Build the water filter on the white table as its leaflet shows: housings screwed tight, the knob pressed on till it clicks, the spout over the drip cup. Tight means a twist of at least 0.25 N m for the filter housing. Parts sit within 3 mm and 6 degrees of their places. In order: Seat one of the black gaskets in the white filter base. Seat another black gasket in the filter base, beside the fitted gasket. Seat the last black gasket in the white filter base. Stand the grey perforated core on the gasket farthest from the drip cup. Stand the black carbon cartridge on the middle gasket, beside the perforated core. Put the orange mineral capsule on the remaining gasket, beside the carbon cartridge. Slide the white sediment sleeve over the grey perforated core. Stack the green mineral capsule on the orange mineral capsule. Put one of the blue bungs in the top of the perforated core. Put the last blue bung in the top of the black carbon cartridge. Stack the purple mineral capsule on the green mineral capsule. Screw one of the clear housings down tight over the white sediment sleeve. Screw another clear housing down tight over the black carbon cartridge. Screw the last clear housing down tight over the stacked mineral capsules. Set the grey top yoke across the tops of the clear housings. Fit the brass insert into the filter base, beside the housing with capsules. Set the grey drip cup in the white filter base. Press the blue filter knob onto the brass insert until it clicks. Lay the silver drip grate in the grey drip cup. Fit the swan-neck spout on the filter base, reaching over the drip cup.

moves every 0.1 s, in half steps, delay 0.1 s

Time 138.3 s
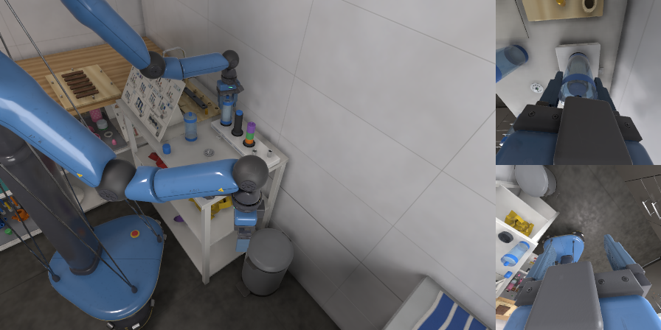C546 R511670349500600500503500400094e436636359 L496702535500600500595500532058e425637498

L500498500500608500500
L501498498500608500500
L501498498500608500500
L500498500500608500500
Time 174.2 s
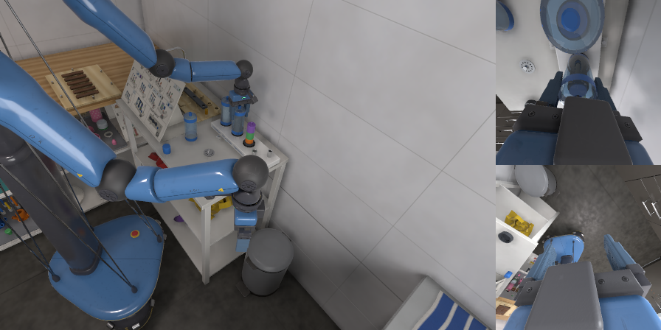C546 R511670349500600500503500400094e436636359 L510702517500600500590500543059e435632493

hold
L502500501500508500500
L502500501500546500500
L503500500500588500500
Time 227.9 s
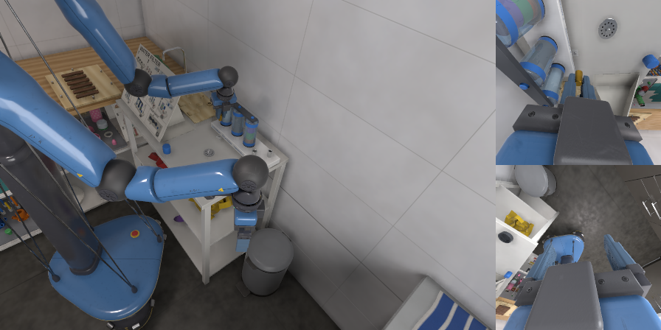C546 R511670349500600500503500400094e436636359 L491692502491596526406500467015e418644478

L591474445498532499500
L596474454498528499500
L598476464498522499500
L590482475498514499500
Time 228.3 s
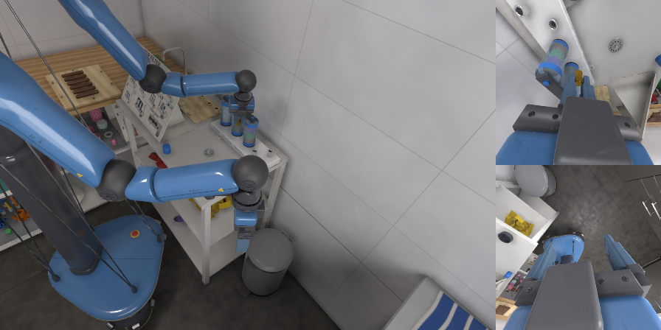C546 R511670349500600500503500400094e436636359 L512687489497596528400500491015e433635474

L575490480
L551500484
L527506491
L511506499
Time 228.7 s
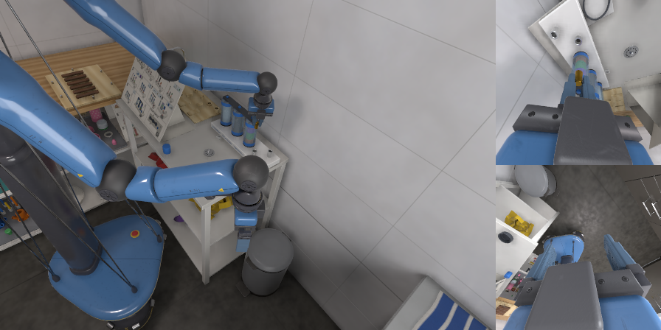C546 R511670349500600500503500400094e436636359 L528685484499596527400499497015e449620471

hold
hold
hold
hold
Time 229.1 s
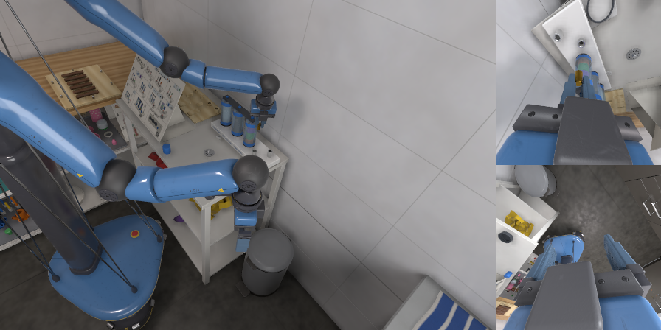C546 R511670349500600500503500400094e436636359 L530685484499596527400500497015e451618471

R500506500e500506500 L500506500e498508499
R500520500e500520500 L500520500e498522499
R500534500e500534500 L498534499e498536499
R500544500e500542500 L500544500e500540500
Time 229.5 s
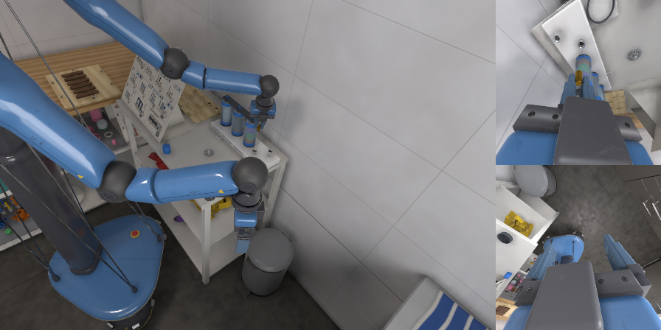C546 R511672349500600500503500400094e436638359 L530688484499596527400500497015e451620471

R500552500e497544500 L500552500e501540498
R500548500e497542500 L500546500e500540500
R500542500e500540500 L500540500e500540500
R500536500e500540500 L500538500e498540499
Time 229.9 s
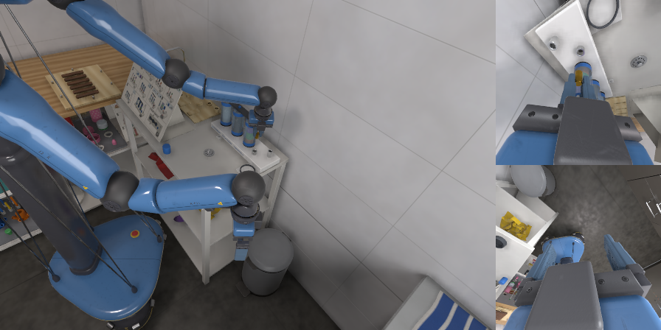C546 R511683349500600500503500400094e435647359 L530699484499596527400500497015e451629471

R497536500e500540500 L500536500e498542499
R499538502e500540500 L500538500e498542499
R500542500e500540500 L499540502e498542499
R500536500e501540498 L500536500e498542499
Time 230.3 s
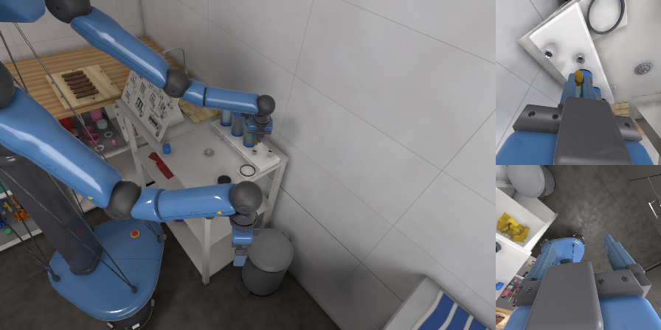C546 R511692349500600500503500400094e436657359 L530708484499596527400500497015e451639471

R500522500e503534500 L500522500e497540500
hold
L497500500
hold
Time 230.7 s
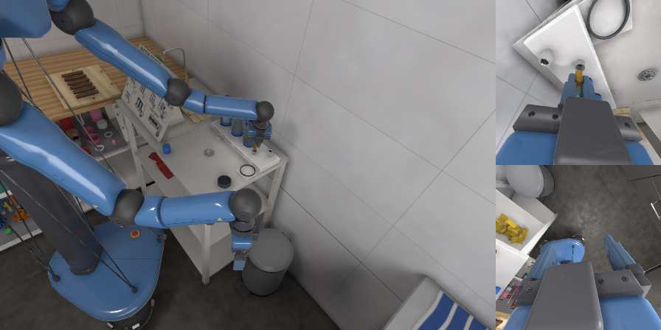C546 R512697349500600500503500400094e436663359 L530713484499596527400500497015e451646471

hold
L500500500
L501502498
L501506498
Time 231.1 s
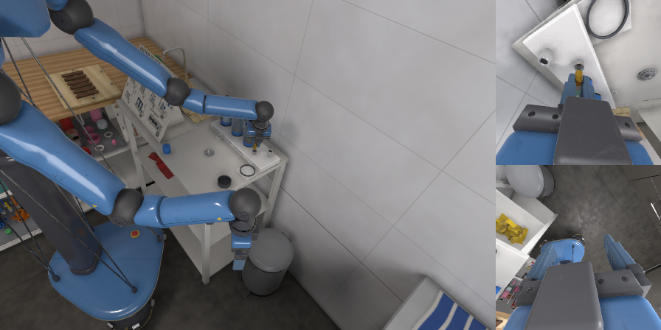C546 R511697349500600500503500400094e436663359 L530713484499596527400500497015e451646471

L500510500501502498500
hold
hold
hold
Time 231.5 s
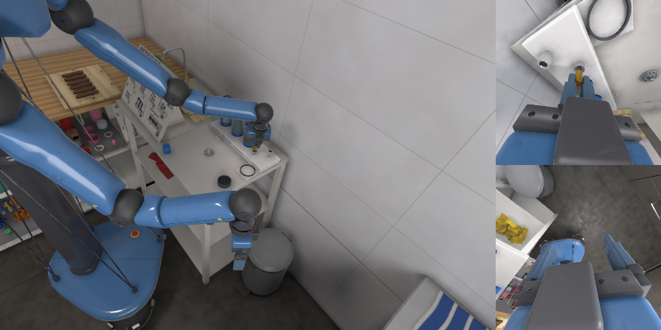C546 R511697349500600500503500400094e436663359 L530714484500596528400501498015e451646471

hold
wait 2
L499506502
L497510500
L500510500
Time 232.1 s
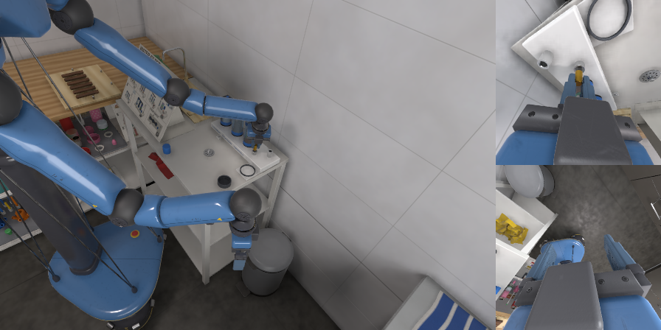C546 R511697349500600500503500400094e436663359 L530715484500596528400501498015e451646471

L501510498
L500508500
L500508500
R498500499 L500508500
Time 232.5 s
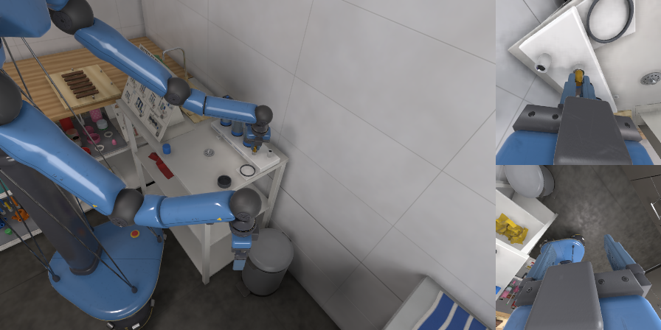C546 R511697349500600500503500400094e436663359 L530717484500596528400501498015e451645471

L500508500
L498508499
L498508499
L500508500500500500511
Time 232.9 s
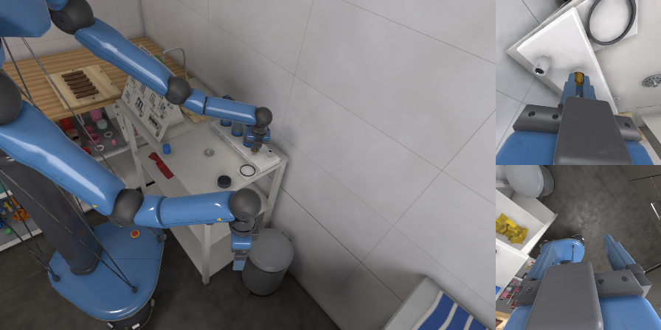C546 R511697349500600500503500400094e436663359 L530719484500596528400501498015e452644471

L499506502
hold
L500502500
hold
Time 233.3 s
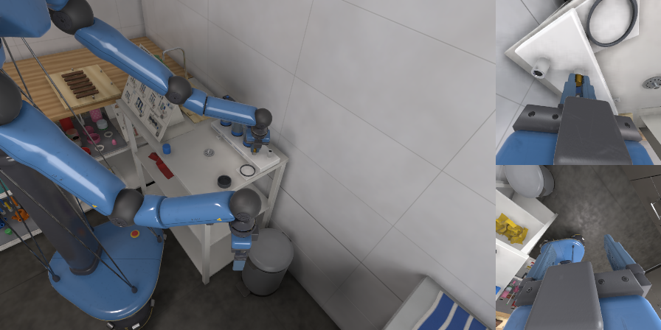C546 R511697349500600500503500400094e436663359 L530721484500596528400501498015e452644471

hold
hold
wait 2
L497486500
L497474497499498502500
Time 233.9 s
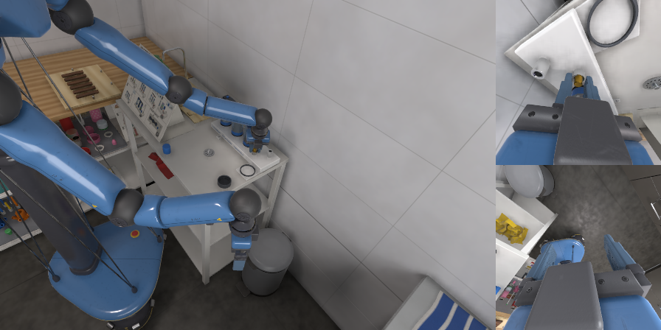C546 R511697349500600500503500400094e436663359 L530721484500596528400501498026e453644471

L490476484497492500500
L479482468494484501540
L462492452488470498540
L450500437483456496540
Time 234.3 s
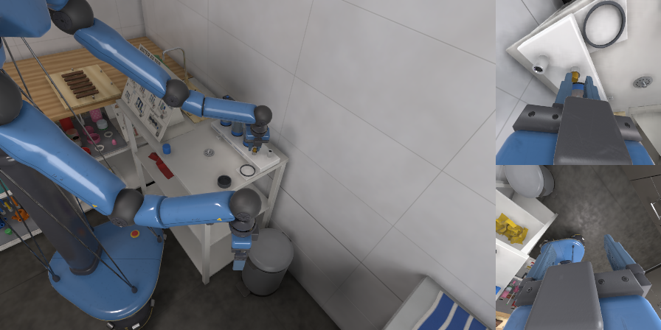C546 R511697349500600500503500400094e436663359 L527716481498597525400500491026e450647470

L445508431478446495540
L447510432476438491540
L449510433478436490530
L450510434479438488500
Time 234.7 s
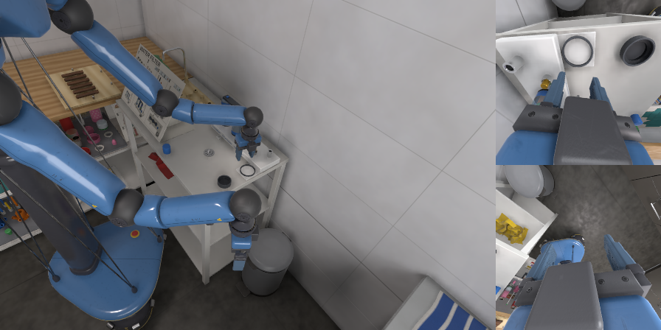C546 R511697349500600500503500400094e436663359 L516717466497600509412501453057e439658468

L450514434481440485500
L450516434484446485500
L454516442490460487500
L461516453493474492500
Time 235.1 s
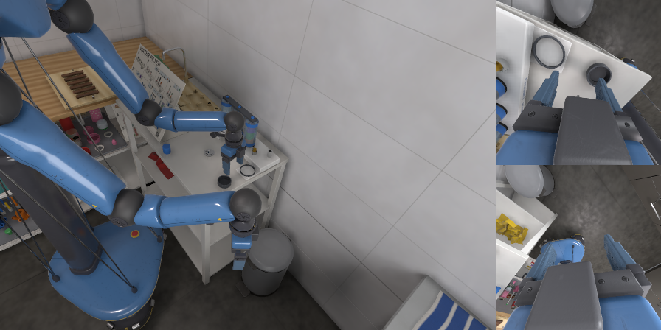C546 R511697349500600500503500400094e436663359 L505720451507600495441500419073e423669467

L474516466495486496500
L485516480
L493510492
hold
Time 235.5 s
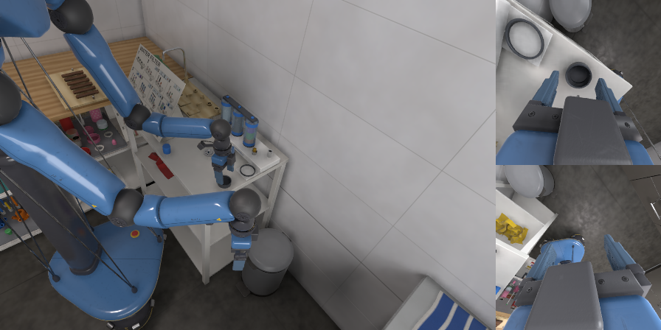C546 R511697349500600500503500400094e436663359 L499723443512599494452500412073e415673466

hold
hold
hold
L499514502
L499530502
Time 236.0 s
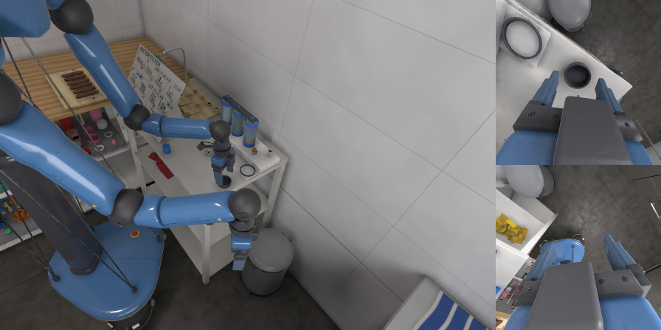C546 R511697349500600500503500400094e436663359 L499724443512599493452500412073e414673466

L500532500
L500524500501500498473
L500512500
L500504500
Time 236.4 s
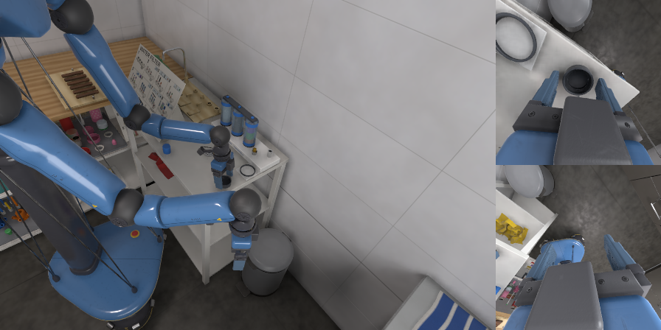C546 R511697349500600500503500400094e436663359 L499730443512599494452500412073e414673466

hold
hold
hold
hold
